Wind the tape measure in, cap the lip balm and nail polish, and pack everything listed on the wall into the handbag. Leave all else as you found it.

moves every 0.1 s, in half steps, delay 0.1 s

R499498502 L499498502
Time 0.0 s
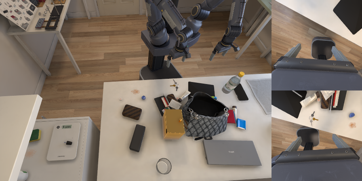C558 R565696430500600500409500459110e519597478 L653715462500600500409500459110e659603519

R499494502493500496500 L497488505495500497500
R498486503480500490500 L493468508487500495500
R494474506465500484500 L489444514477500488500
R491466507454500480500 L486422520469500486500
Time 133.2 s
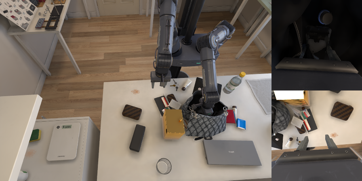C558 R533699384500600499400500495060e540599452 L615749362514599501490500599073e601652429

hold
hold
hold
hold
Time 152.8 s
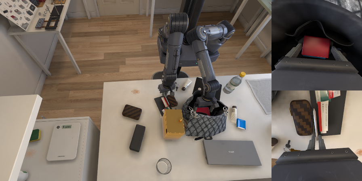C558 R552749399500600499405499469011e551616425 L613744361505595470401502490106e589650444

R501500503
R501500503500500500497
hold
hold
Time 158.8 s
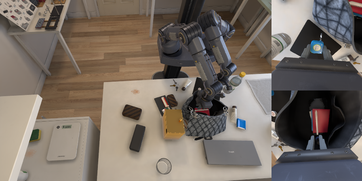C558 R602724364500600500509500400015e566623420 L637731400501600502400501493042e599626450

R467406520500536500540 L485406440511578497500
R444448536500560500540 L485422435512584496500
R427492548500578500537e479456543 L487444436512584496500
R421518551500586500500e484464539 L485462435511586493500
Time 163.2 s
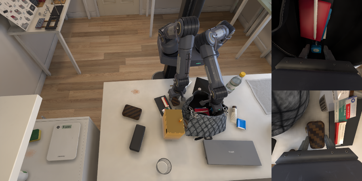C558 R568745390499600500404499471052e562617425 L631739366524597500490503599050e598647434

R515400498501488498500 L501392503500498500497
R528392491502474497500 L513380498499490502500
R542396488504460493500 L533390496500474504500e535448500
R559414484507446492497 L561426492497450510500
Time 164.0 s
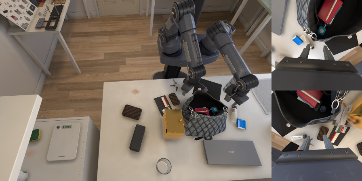C558 R582716385505600506427508433043e556606436 L643711363516599505454503589047e609634433

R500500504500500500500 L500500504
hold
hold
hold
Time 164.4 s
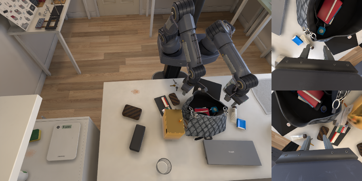C558 R582716385505600506427508433043e556606436 L643711364516599505454503589047e609634433

R487520506499512502521 L516498500498486503500
R472546511495528504500 L535500495497470505500
R456572518494542506500 L561508492495452509500
R451582520493548508500 L572520489493440512500
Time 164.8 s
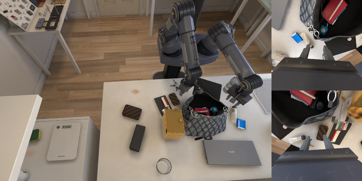C558 R577725387503600503416505446060e557607435 L649711362512599506438503578047e613634429

R452574518494544506500 L581546490491434511500
R467552513495530504500 L574574488490436508500
R481526508498516503500 L565590492491444507500
R495506504499506502500 L553590492491454507500
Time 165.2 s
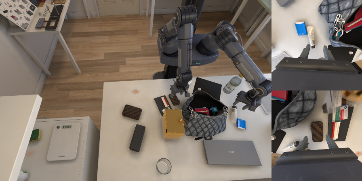C558 R569737390500600500406500467064e560611430 L665725360503600503410501543047e622641420

L540570496492466505500
L527548498495478501500
L512524500497490501500
hold
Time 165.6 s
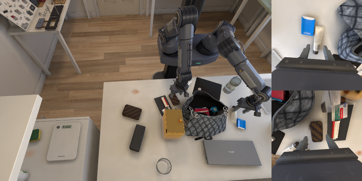C558 R569736390500600500405500468064e560611430 L671737359500600500403500526047e626647415

hold
hold
hold
hold
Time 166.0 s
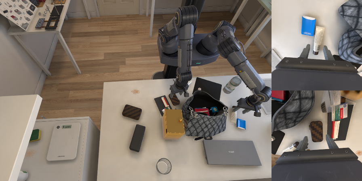C558 R569736390500600500405500468064e560611430 L671737359500600500403500526047e626647415

L499498502
hold
hold
hold
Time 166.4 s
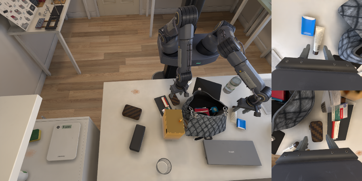C558 R569736390500600500405500468064e560611430 L671737358500600500404500526047e626647415

R499522502 L500516512500508500500
R500544500 L498536522500516500500
R500554500 L498548520500514500500
R500550500 L498548511500508500500
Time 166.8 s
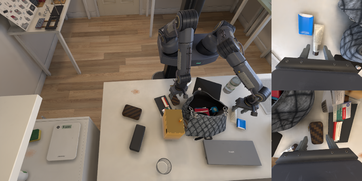C558 R569744390500600500405500468064e561616425 L670743361500600500406500534047e625649415

R499542502 L501540503
R501532503500500500497 L499530502500500500497
R501516503 L499516502
hold
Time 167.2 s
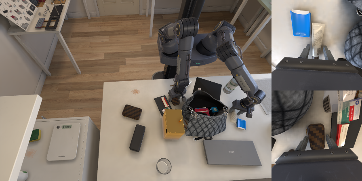C558 R569751390500600500405500468064e563621421 L670750362500600500406500534047e626653414

R500498500
R500498500498498499497 L501498503500500500497
hold
R499498502500500500497 L501498503500500500497
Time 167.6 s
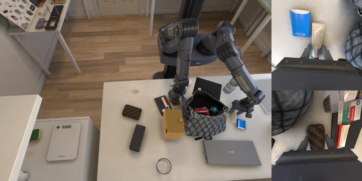C558 R569751389500600500406500467058e562621421 L670750362500600500406500534040e626653414

hold
R501500503500500500497 L500498500499500502497
hold
R501500503500500500497 L501498503498500499497
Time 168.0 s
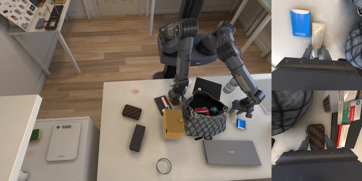C558 R569751390500600500406500467052e562621421 L670750361499600500406499534034e626653413

hold
L499498502500500500497
hold
hold
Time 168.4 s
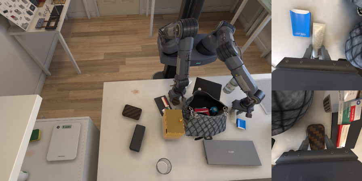C558 R569751390500600500406500467051e562621421 L670750362500600500406500534031e626653414

L501498503500500500497
hold
hold
hold
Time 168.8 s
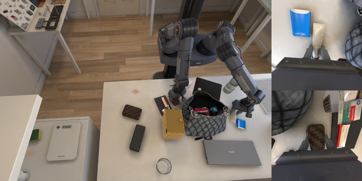C558 R569751390500600500406500467051e562621421 L670750362500600500406500534029e626653414

L500498500500500500497
hold
R499500502
hold
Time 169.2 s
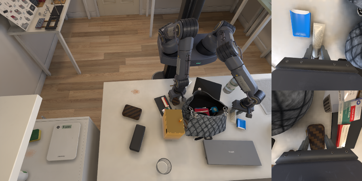C558 R569751390500600500406500467051e562621421 L670750361500600500406500534029e626653414

hold
R499476502
R499448502
R504416500500496500500
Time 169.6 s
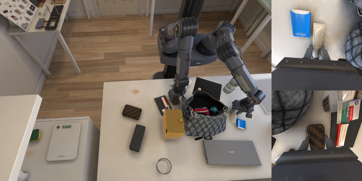C558 R569746390500600500406500467051e561617424 L670750361500600500406500535029e626653414

R511398497501490498500
R523390493502478497500
R537392489503466495500
R556408484506448494500
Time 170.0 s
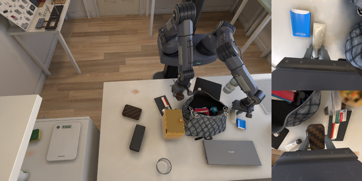C558 R573725388502600501411503454051e556606436 L670750362500600500406500535029e626653414

R571434479510434492500
R580462475512424491500e513522470
R582482476512422491500
R582492476511422493500
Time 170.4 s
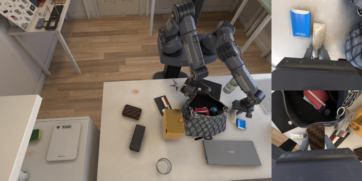C558 R589715383505599511446512417052e558609432 L670750361500600500406500535029e626653414

R582494476512422496500
R576496478514428497500
R567496482511436497500
R548496486508454498500
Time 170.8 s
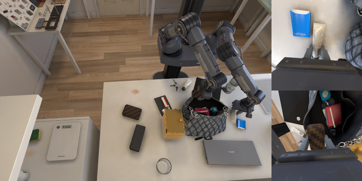C558 R604714377499598522495522403052e566620422 L670750361500600500406500535029e626653414

R535496493505468499500
R516498496503484499500
hold
hold
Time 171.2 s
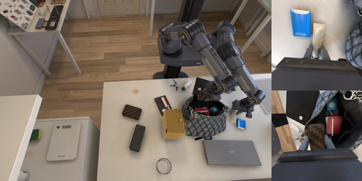C558 R609714376496597524510525404052e570624420 L670750361500600500406500535029e626653414

hold
R499522502
R501550503
R499570502
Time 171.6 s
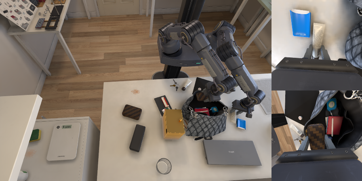C558 R609719376496597524510525404052e570626418 L670750362500600500406500534029e626653414

R500578504
R499576513
R500568523
R500564523
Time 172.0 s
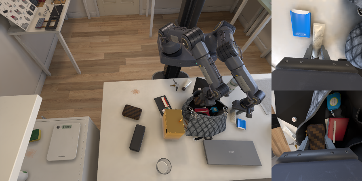C558 R609735378496597525510525404052e572632414 L670750361500600500406500535029e626653414

R499562518
R498554511
R500540504498500499508
R499522502
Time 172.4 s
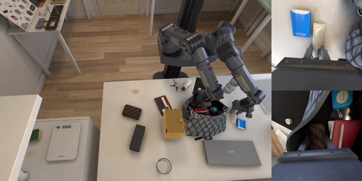C558 R609746380496597524510524403052e574637412 L670750361500600500406500534029e626653414

R499506502
hold
hold
hold
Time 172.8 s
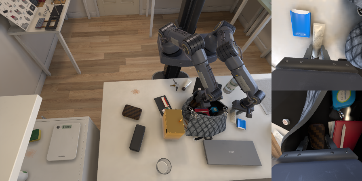C558 R609747380496597524510524403060e574638412 L670750362500600500406500534029e626653414

hold
hold
hold
hold
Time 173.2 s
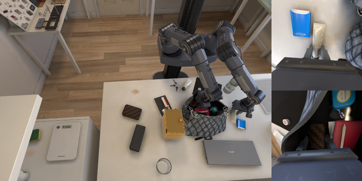C558 R609747380496597524510524403060e574638412 L670750361500600500406500535029e626653414

hold
hold
R499472502 L499474502
R499440502 L499444502
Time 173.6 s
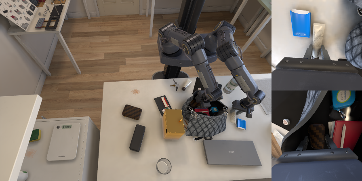C558 R609746380496597524510524403060e573637412 L670748361500600500406500534029e626652414

R501406503 L493412503498504499500
R496386502500502500497 L484394504500510500500
R478382501497514501500 L471384501500518500500
R452396502495530501500 L458386500500524500500
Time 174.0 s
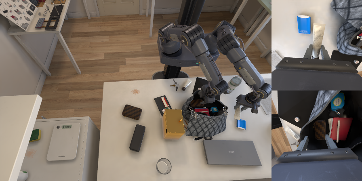C558 R608724380497597523506523403060e568624419 L667728362500600500409500541029e623640420

R418434500492552502500e446436547 L441396502500534500500
R392474498487572502500 L425410502500544500500
R377508499486580503497 L402442500500558500500
R377526499488580504500 L385472501500568500500
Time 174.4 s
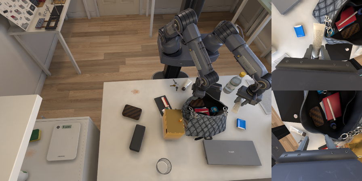C558 R587716380505599514461515409054e556612429 L652710362500600499426500567029e617630429

R383544498489576507497 L380492503500572500500
R384556499488576509500 L380498503500572500500
R391562500489572510497 L383502500500570500500
R401556499492566509500 L397506501500562500500
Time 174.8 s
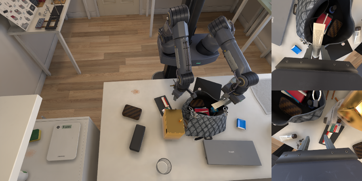C558 R563727380504600503418505442048e550611430 L627709362500600500469500595029e609630436

R421546500495554509497 L429520502500542500500
R443530501496538507500 L466532503500520500500
R476512502498518503497 L495524501499506502500
R492504502
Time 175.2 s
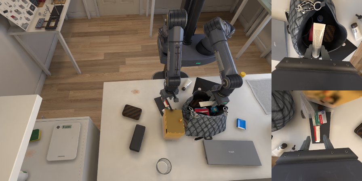C558 R550735380500600500405500468042e549613428 L617714362500600500489500599029e605632437

hold
hold
hold
hold
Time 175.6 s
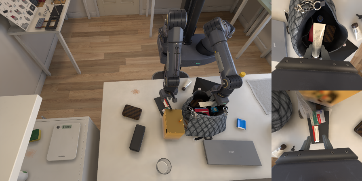C558 R550735380500600500405500469042e549614428 L617714362500600500489500599029e606632437

R503496502
R504496500
hold
hold
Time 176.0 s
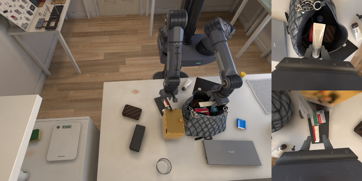C558 R551734380500600500405500468042e549613428 L617714362500600500489500599029e606632437

hold
R503520507 L503524502
R503542507 L503552502
R503552507 L502574501
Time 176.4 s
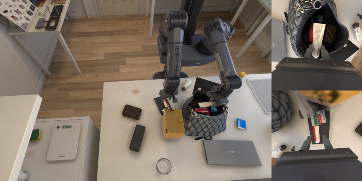C558 R551739380500600500405500468042e549616425 L617719362500600500489500599029e605634436

R503550507 L500580500
R501542505 L499580490
R501530503499500502497 L498570480500500500500
R502516501 L499554483
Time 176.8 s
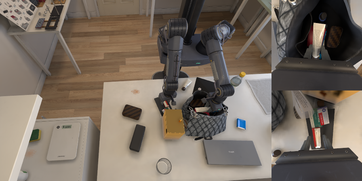C558 R551748381500600500405500469042e550621420 L617736360500600500489500599029e604644430

L501540494500500500509
L500522500
R502498501498498499497
R502498501
